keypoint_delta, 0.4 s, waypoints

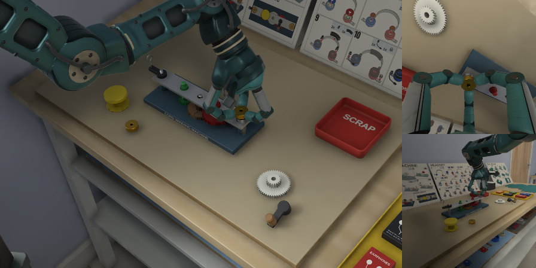R 1 818 818, 0 100 0, -75 0 67, 22, tips 0 -20 135, 17 10 135, -16 9 134. Base. Camera 894, -7 72 69, 100 9 0

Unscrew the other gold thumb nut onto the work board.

R500500500496500532504500467t500507496i490494494m509494494 B500500500
